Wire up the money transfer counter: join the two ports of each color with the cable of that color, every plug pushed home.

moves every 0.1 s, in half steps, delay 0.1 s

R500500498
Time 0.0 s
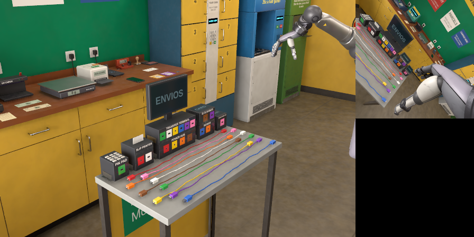C521 R611577622500600500425500566081t513490603i518589604m503590605r489590602e693570623

hold
Ri501500500r500491501
R498498498m501500500r500464495
Ri502500500m502500500r502446473
Rr502456456
Rr502480460
Rr501497478
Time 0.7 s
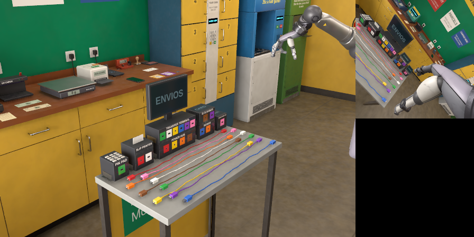C521 R611577622500600500425500566081t513490603i520589604m505590605r491537578e692570623

hold
Rr500500497
B502501502
B508505509
B515511518
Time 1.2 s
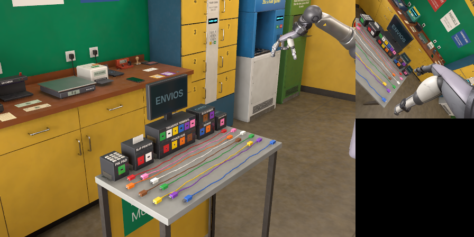C521 R611577622500600500424500565081t513489603i520589604m505590605r492534556e692570623

B523517528
B530523537
B536528544
B541532551
B546535557
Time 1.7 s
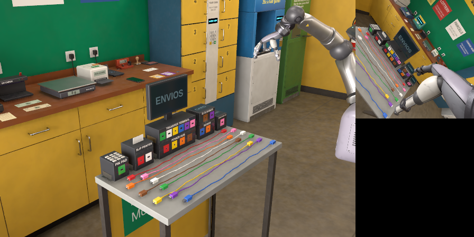C521 R582577612500600500417500555081t513489603i520589604m505590605r491534555e658570622

B550538562
B553541565
B554543568
B555544569
B555544569
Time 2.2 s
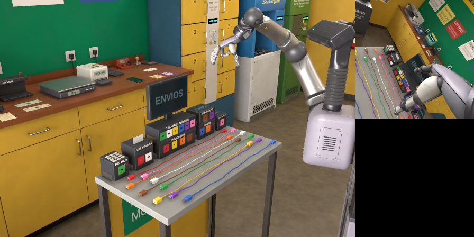C521 R534577583500600500406500534081t513489603i520589604m505590605r491534555e604570611

B554543567
B551541564
B548538560
B544534556
B540530549
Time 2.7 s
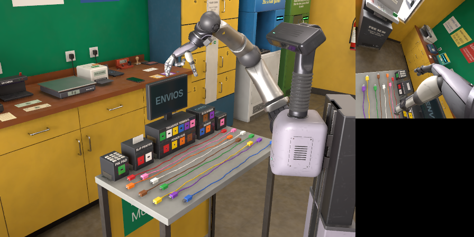C521 R494577543500600500401500510081t513489603i520589604m505590605r491534555e557570588

B534526542
B528521534
B521515526
B513509516
B505504507
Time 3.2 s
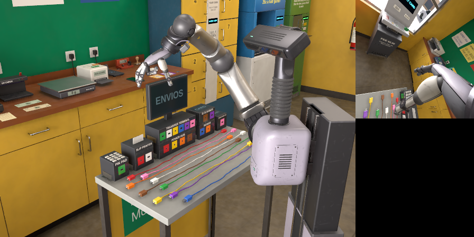C521 R477577518500600500400500498081t513489603i520589604m505590605r491534555e537570574

hold
hold
hold
hold
hold
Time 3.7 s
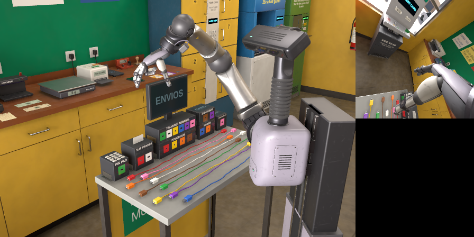C521 R476577517500600500400500496081t513489603i520589604m505590605r491534555e535570572

hold
hold
hold
R500500498
R496500499502502502500
R492502501505504505500
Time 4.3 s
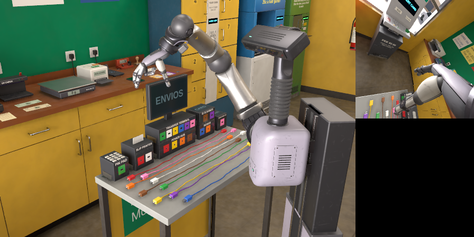C521 R476577516500600500400500496081t513489603i520589604m505590605r491534555e535570572

R485504504509506509500
R481506507512508514500
R474506511516510516500
R470506512519510521500
R464506515523512523500
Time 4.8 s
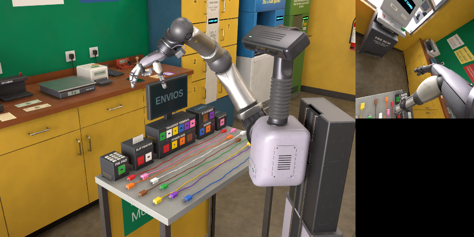C521 R472578518493600506400493501081t513489603i520589604m505590605r491534555e536570572

R461504517526512528500
R457502520530514532500
R455500522533512537500
R455496522537512539500e499498490
R455490522543510542500
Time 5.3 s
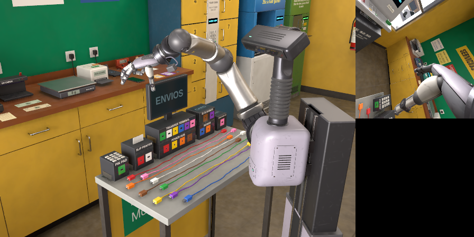C521 R462578524472591530405469506081t513489603i520589604m505590605r491534555e537569569

R455484518546506547500
R456480514550502547500
R460476509554498550500
R466474501558496550500
R469474490562490551500
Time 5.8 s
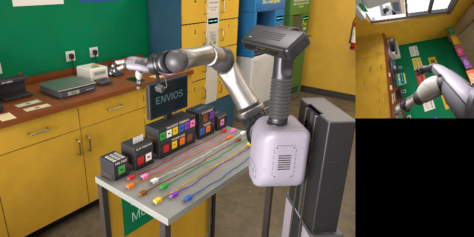C521 R452574528447561559421439493081t513489603i520589604m505590605r491534555e538567566

R474474480566486547500
R480480467570480546500
R488490456575476543500
R493504447579470539500
R500522437582466531500
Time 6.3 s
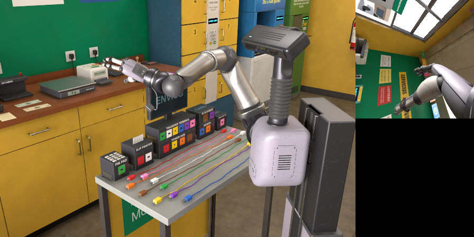C521 R446568523427506568448431450081t513489603i520589604m505590605r491534555e539566562

R505542434585462526500e513492482
R511564433588460518500e515490478
R519588438591458512500e515490478
R525610447590458504500e515492480
R529628468587458498500e513494482
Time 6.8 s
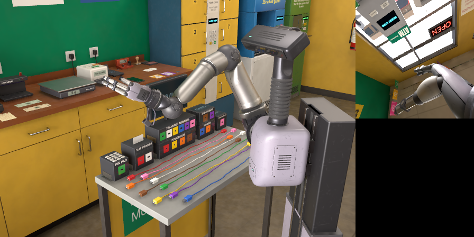C521 R447576510415462537475466409081t513489603i520589604m505590605r491534555e541564558

R529638496580460489500e512494484
R521638535565462481500e508496487
R507618580538466473500e499500492
R490582618505472466500e488506500
R479538638475476462500e479510507
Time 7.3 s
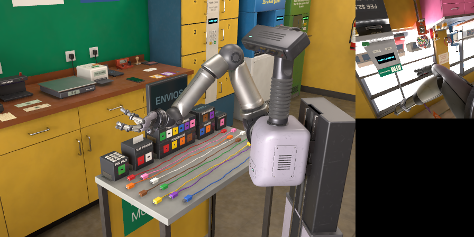C521 R451606513407464487506519402081t513489603i520589604m505590605r491534555e543564555

R476502644457478462500e474512513
R484480643449476461500e472514514
R499474639449472457500e472516514
R518478638456470450500e474516513
R540488637470470441500e479514507
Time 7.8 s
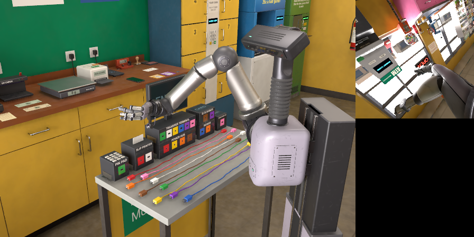C521 R447607540404484479523488403081t513489603i520589604m505590605r491534555e538566558

R562502636487476432500e484510500
R583512632504486424500e491504489
R599516629519500420500e501498478
R614512625531514421500e509494467
R627502620536528426500e516490460
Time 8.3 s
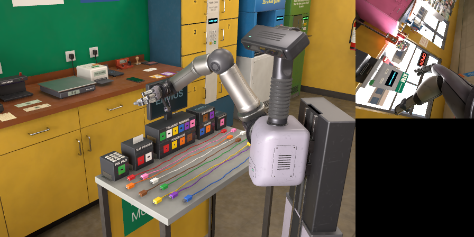C521 R463610572412535467522468408081t513489603i520589604m505590605r491534555e536567556

R638490616538538430500e520490456
R646480611531548434500e522490461
R653476610520558440500e518492474
R654482612505572446500e511494495
R651498622488586454500e501498524
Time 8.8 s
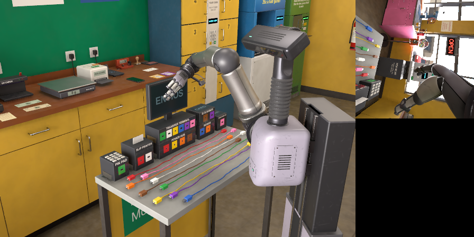C521 R494609597436577503480487403081t513489603i520589604m505590605r491534555e540565549

R647522635471600462500e490504561
R640548640460606470500e481512592
R631566635457606478500e479520608
R623574622460600484500e483528611
R619574603463594487500e488534605
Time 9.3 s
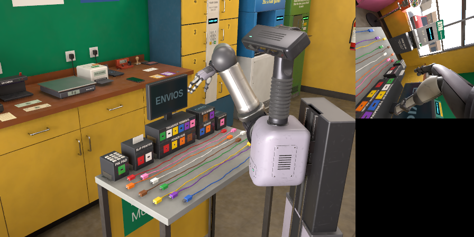C521 R522615623464592517423481439081t513489603i520589604m505590605r491534555e537567562

R621570587467588487500e490538600
R621566573471584488500e495540592
R621560561475578489500e499542585
R617554548480574487500e502542577
R612546538482568487500e505540569
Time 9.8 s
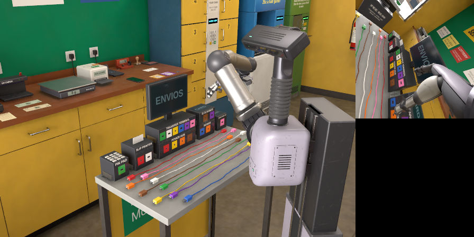C521 R548630642482598510402482502081t513489603i520589604m505590605r491534555e536574583

R607538527484562488500e508538562
R600532520487556488500e509536554
R591526512489550488500e510534548
R580520509491544491500e509530540
R570516504493538491500e509528536
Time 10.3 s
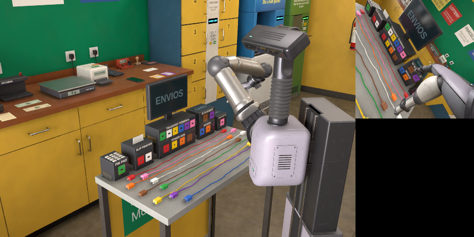C521 R573639648494600503413494550081t513489603i520589604m505590605r491534555e538583597

R560512502495532493500e508524529
R549508499497526494500e507520523
R536506499497520495500
R525502497499514496500
hold
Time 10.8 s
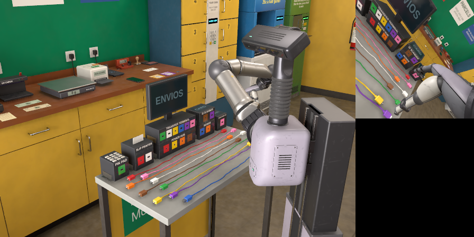C521 R584641649499600500425499566081t513489603i520589604m505590605r491534555e539587602

hold
R502498498
hold
hold
hold
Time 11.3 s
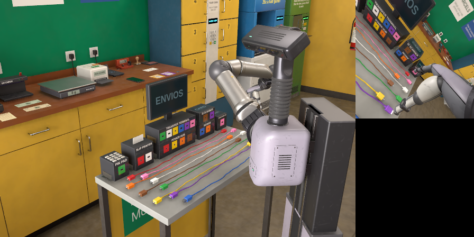C521 R586641649500600500427500569081t513489603i520589604m505590605r491534555e540587602

hold
hold
R499498496
hold
R497498495
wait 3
R499534494507494495500t500503501i500495501m500497500
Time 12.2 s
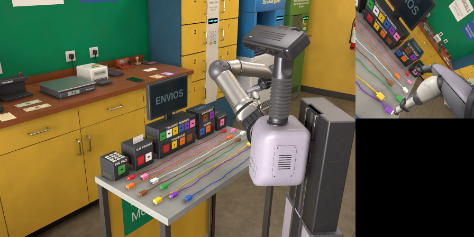C521 R585641649500600500427500569081t513489603i520589604m505590605r491534555e540587602

R497572492514490490500t500511501i500486501m500488500
R498602488518486486500t500511501i500486501m500488500
R496610487520484485500t500512500i500489500m500488500
R496612487520484485500t500510500i500489500m500488500
R496610487520484485500t500512500i500489500m500488500
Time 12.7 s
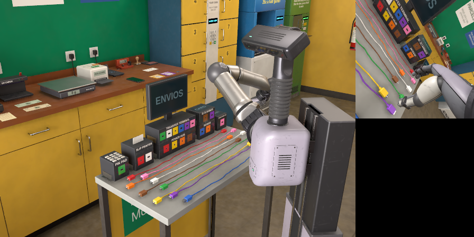C521 R585660647508599512421499561056t513504605i520571606m505574605r491534555e538591604

R498604488518484484500t500514500i500489500m500488500
R498590488516486486500t500511500i500495500m500489500
R497560492t500508500i500494500m500495500
R499530494507496495500t500503500m500496500
Rt500499500i500498500m500499500
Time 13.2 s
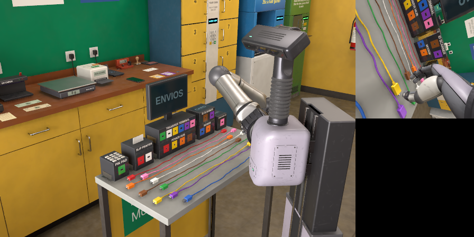C521 R585677646514596523416500554030t513518605i520560606m505560605r491534555e540594608

Rt500505499i500497499m500496499
Rt500502500i500500499m500499500
hold
R500510498i500501500
R498534498
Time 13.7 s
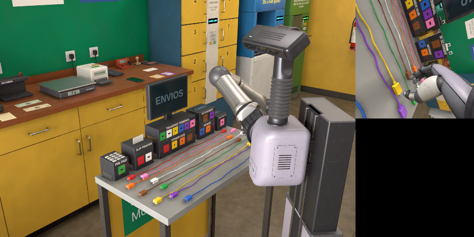C521 R585677646515596524416500554025t513520605i520558605m505558605r491534555e541595608

R498552498498500502500
R498560500
R498552500
R498538498
R498522498
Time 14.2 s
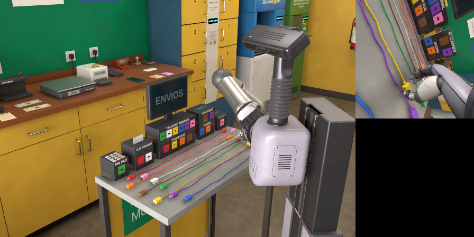C521 R585689646514596523416500554026t513520605i520558605m505558605r491534555e545599613

hold
Rt500506500i500496501m500495500
R498500498
Rt500506500i500495500m500495500
Rt500505500i500493500m500495500
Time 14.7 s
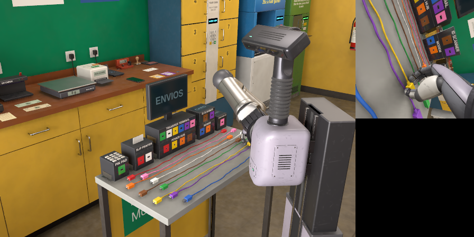C521 R585690646514596523416500554018t513525605i520555606m505554605r491534555e545600613

Rt500505500i500493500m500495500
Rt500500499i500494500m500500499
Rt500500499i500493499m500500499
Rt501507498i500496498m500496498
R500498498t501515496i499494497m500492497r500500498
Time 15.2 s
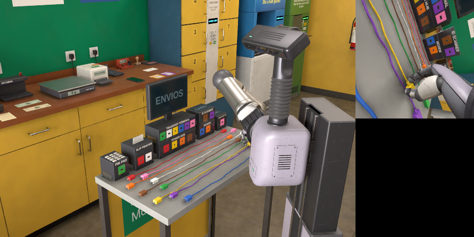C521 R585690646514596523416499554013t512524605i520548606m505553605r491534555e545600613

R500494498t502522493i498492496m500489496
R500486498t502522492r500500497
R500476498i498491497
R500462498r500500498
R498448498r500500498
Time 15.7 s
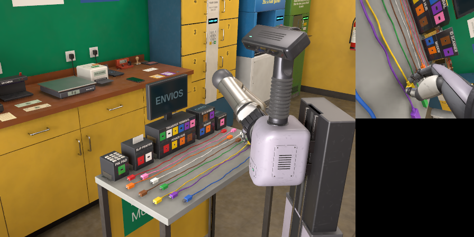C521 R585687646514596523416500554010t512527604i520548605m506552606r491534552e544599612

R498450498
Rr500500498
hold
Rr500501498
hold
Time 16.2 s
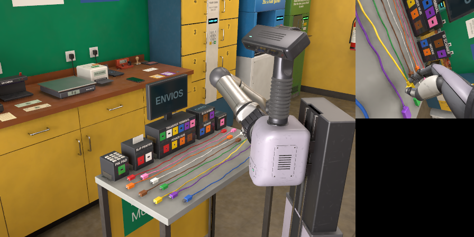C521 R585681646514596523416500554010t512527604i520547605m506552606r491534549e541596610

R500498498
Rr500501499
hold
hold
R500498500
hold
hold
R500498498
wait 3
R472484484500486500500e488482482
R444472470500470500500
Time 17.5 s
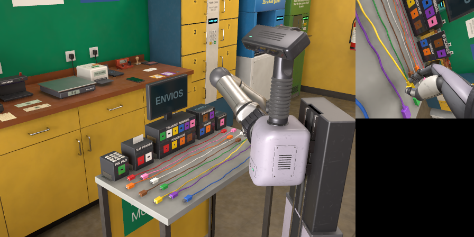C521 R585681646514596523416500554010t512527604i520547605m506552606r491536548e541596609

R421464457500458500500
R414470452500452500500
R411478454498450502500
R411486456498450502500
R411492454498450502500
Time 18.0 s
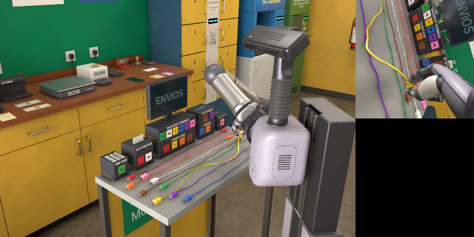C521 R568675638506596526403500525010t512527604i520547605m506552606r491536548e533590599

R411496454498452502500
R412498452498452502500
R411498454498450502500
R411498454498450502500
R411498454498450502500
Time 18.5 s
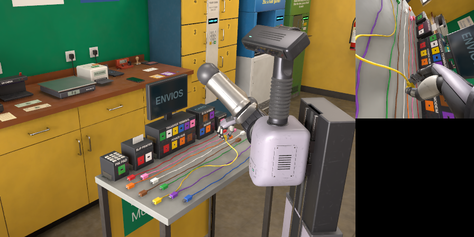C521 R549674628496597525401499489010t512527604i520547605m506552606r491536548e525587588

R411498454498452502500
R411498456498452502500
R411498456498450502500
R411500456498450502500
R411502460498450502500
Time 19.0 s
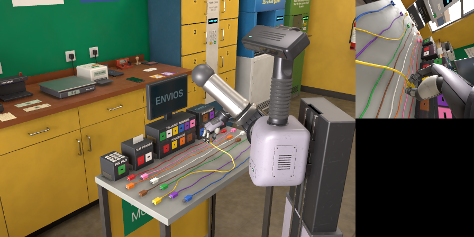C521 R532674620488597521409498458010t512527604i520547605m506552606r491536548e521586579

R410506467498452502500
R407512485498452502500
R409520502497452504500
R418528523497460504500
R433532533500470502500
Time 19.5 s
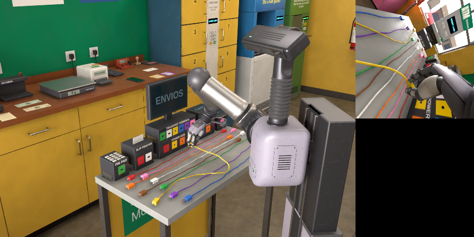C521 R512676615481597514430496429010t512527604i520547605m506552606r491536548e516589573

R458522529
hold
hold
hold
hold
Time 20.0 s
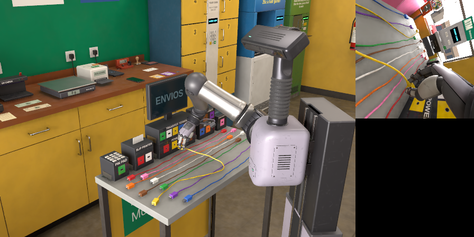C521 R503681619479597511440496420010t512527604i520547605m506552606r491536548e515594578

hold
hold
R493500507500502500500
R486500516500504500500
R481500520
R484500516
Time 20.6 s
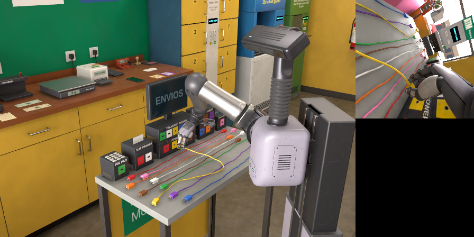C521 R502681621479597511440496420010t512527604i520547605m506552606r491536548e515594579

R486500512500500500500
R488498511500498500500
R490498513500494500500
R490498515500490500500
R490498513500490500500
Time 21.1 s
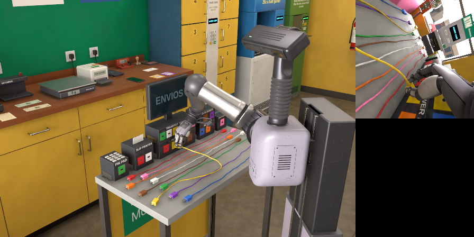C521 R499681624479597510440495420010t513527604i521548605m507553606r491536548e515597581

R491500509
hold
hold
R486502510504498503500
R482502516505494505500
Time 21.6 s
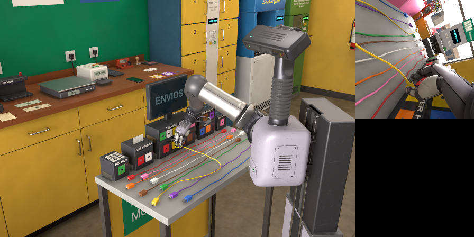C521 R499681625479597509444495418010t514528604i521548606m507553606r491536548e515597582

R477502521505486505500
R476502525506480503500
R478502525504482503500
R483504520502492502500
R486504510500508500500
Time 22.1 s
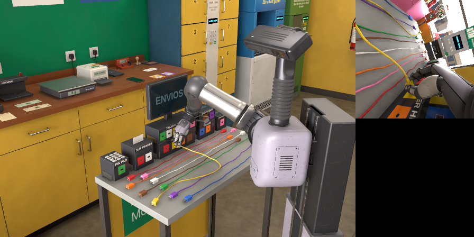C521 R497681626475596510452496412010t517531604i522552607m507555607r491536548e515599584

R492504501498522500500
R497504492498534500500
R504502484500536502500
R504500486500528500500
Rt501518493i497490496r500501499
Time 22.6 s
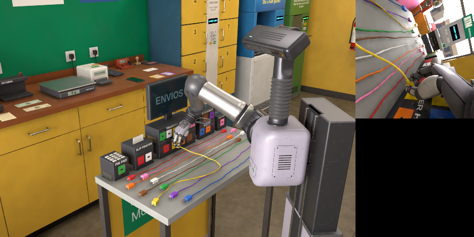C521 R497681625477596513437496422010t514529604i521550606m507554606r491536548e515596581

hold
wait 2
R501500496t502510497i499496499m499494498
Rt501500500i501500500m500500501
R499498496t500499500i500502500m500502500
Rt500498500i500503500m500503500
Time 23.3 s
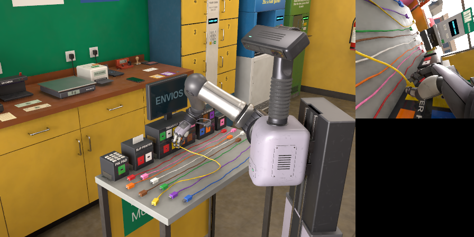C521 R497681625478597514434496425012t513527605i521549606m506554607r491537547e515595580

R501496496t500497500i500504500m500504499
R503492494t500494500i500509500m500506499r500499502
R509482491t501494500m500503499r500498505
R518470486500502500500t500496500i499505500r500498505
R548460474500508500500t500499500m499499500r500498505
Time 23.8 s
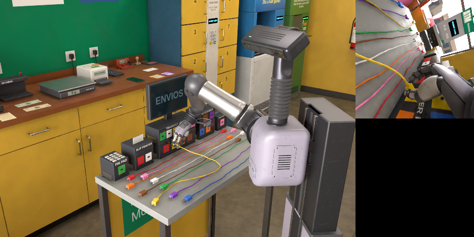C521 R498680624478597514434496425025t513521605i521557606m506560606r491535549e515595579

R579456466502518500500r500499504
R609460470502530500500
R621470486500538500500r500500502
R626482507500544500500
R626492525500546498500
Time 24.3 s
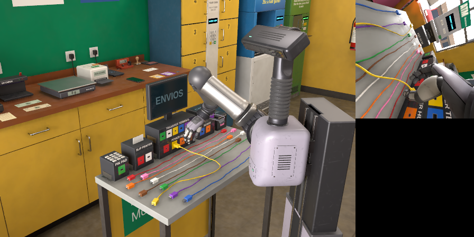C521 R514672619480596518424496436026t513520605i520559606m505559606r491534555e518586574

R627496533500546498500
R626498537500546498500
R626498537500546498500
R626500537503546496500
R624500537503546496500e549510571
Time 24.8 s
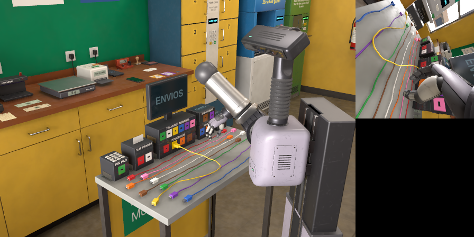C521 R541671626488597523406496465026t513520605i520559606m505559606r491534555e526585586

R624498539502546498500
R624498539500546498500
R624500539500546498500
R624500539500546498500
R624500539502546498500
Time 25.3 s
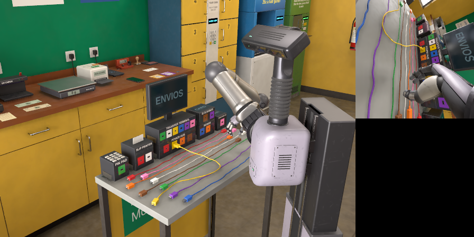C521 R571672636498597526400498501026t513520605i520559606m505559606r491534555e539590605

R624500539503546496500
R624502537503546496500
R622508535502548498500
R621516533502546498500
R613524530502544498500
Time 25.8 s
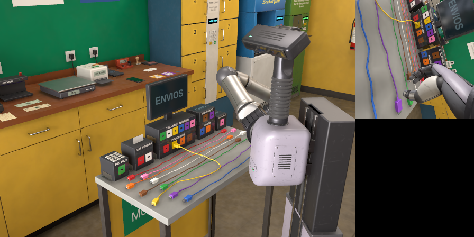C521 R595672644507596526405499532026t513520605i520559606m505559606r491534555e550598614

R602528524500538498500e560550532
R567520515500526498500e542534520
R533510507
hold
hold
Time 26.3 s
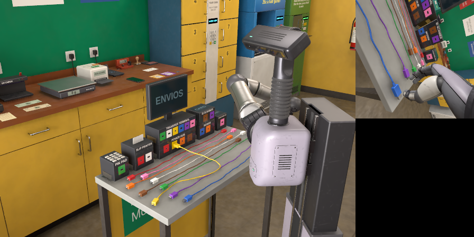C521 R614677649514596523416499553026t513520605i520559606m505559606r491534555e561607621

hold
R498500498
hold
hold
R496498497
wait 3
R498524498500502500500e501518506
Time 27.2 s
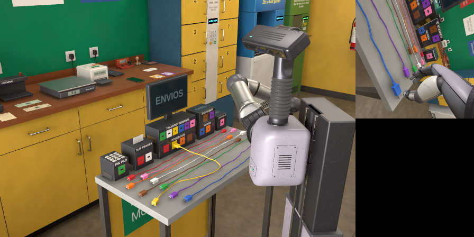C521 R614677649515596524416499554026t513520605i520559606m505559606r491534555e561607621

R500548498e507528509
R500562498e509536511
R500558498502502500500e515526508
R498544498e513518506
R498532498e510510503
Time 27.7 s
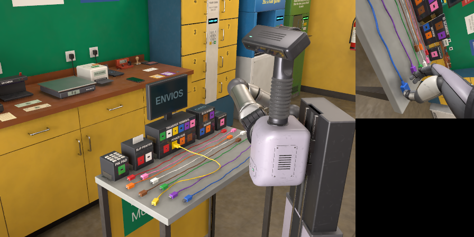C521 R614688649515596524417499555026t513520605i520559606m505559606r491534555e563612623

Re504508503
R498506498t500505500i500495500m500495500
R498500498t500506500i500494500m500494500
R498500498i500494500m500494500
Rt500505500i500494500m500494500
